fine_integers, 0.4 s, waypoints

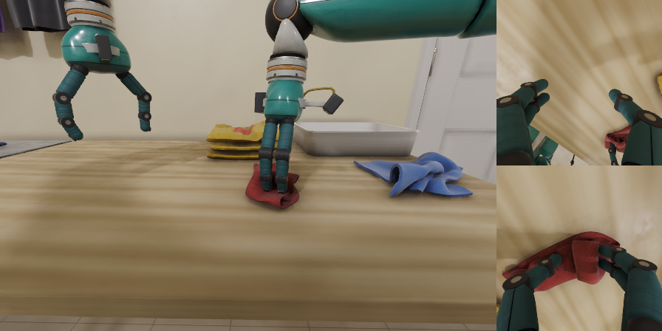R 517 -51 806, -10 4 -99, -95 31 11, 55, tips 0 -36 145, 12 36 146, -12 36 146. L 561 237 883, 0 -1 -100, 72 -69 1, 91, tips 0 54 146, 12 -54 147, -12 -54 147. Base. Head 0 17. Camera 185 0 928, 96 0 -30, 0 -100 0
51719,-5107,80611,18107,-24911,-1413,5472,0,-3551,14533,1152,3619,14639,-1151,3644,14627,56143,23658,88311,28816,12243,-18,9092,0,5432,14595,1152,-5369,14685,-1152,-5370,14700,0,0,0,0,3004

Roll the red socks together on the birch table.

52081,-5206,80613,18020,-24814,-1580,4447,0,-2925,14521,1152,3008,14642,-1152,3036,14630,56146,23651,88312,28817,12243,-18,9148,0,5457,14591,1151,-5373,14680,-1152,-5374,14695,9,2,0,0,2995
